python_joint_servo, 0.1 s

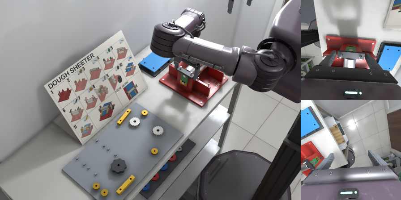R joints 128 65 -136 105 -76 12 -36, 446 -377 217, 0 0 -100, -33 -94 0, 110. L joints 97 23 -114 102 -68 2 79, 433 68 125, 0 0 -100, 100 1 0, 93. Torso joints 840. Base. Camera -117 969 1206, 41 -48 -77, -77 -64 0
right.servo_j([2.240, 1.142, -2.376, 1.833, -1.331, 0.202, -0.628])
right.gripper.move(0.110)
left.servo_j([1.694, 0.393, -1.989, 1.788, -1.186, 0.032, 1.383])
left.gripper.move(0.093)
torso.move(0.840)
base.move(0.000, 0.000, 0.000)

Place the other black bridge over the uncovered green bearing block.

left.servo_j([1.696, 0.394, -1.987, 1.790, -1.188, 0.033, 1.384])
left.gripper.move(0.098)
